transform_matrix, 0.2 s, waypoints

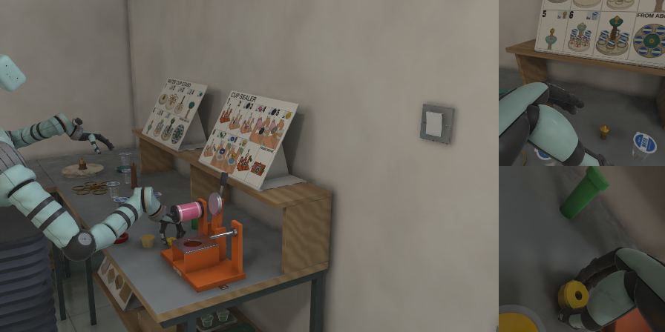R 563 -230 17, 0 0 -100, 100 -1 0, 31, tips 13 16 105, 18 60 105, 3 59 105. L 490 264 252, 46 -54 -70, -77 -64 0, 76, tips 13 5 104, 18 -83 106, 3 -84 105. Base. Camera -50 -1712 731, 51 81 -27, 85 -53 0
right matrix: 0.008 1.000 -0.002 0.563 1.000 -0.008 -0.003 -0.230 -0.003 -0.002 -1.000 0.017; gripper: 0.031; thumb: 0.013 0.016 0.105; index: 0.018 0.060 0.105; middle: 0.003 0.059 0.105
left matrix: 0.452 -0.765 0.458 0.490 -0.540 -0.644 -0.542 0.264 0.710 -0.003 -0.704 0.252; gripper: 0.076; thumb: 0.013 0.005 0.104; index: 0.018 -0.083 0.106; middle: 0.003 -0.084 0.105
base: 0.000 0.000 0.000

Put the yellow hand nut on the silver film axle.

right matrix: 0.008 1.000 -0.002 0.563 1.000 -0.008 -0.003 -0.229 -0.003 -0.002 -1.000 0.017; gripper: 0.016; thumb: 0.014 0.032 0.101; index: 0.017 0.049 0.102; middle: 0.003 0.055 0.104
left matrix: 0.452 -0.765 0.458 0.490 -0.540 -0.644 -0.542 0.264 0.710 -0.003 -0.705 0.252; gripper: 0.077
